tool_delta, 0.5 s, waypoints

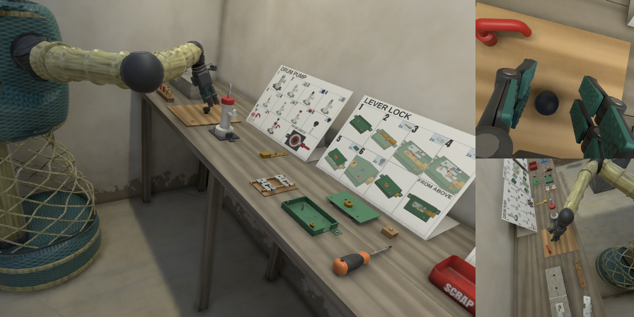R -70 424 1390, 38 91 18, 45 -1 -89, 51. Camera 1348, 6 45 89, 99 -13 0

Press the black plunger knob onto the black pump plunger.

R499500502500501500500
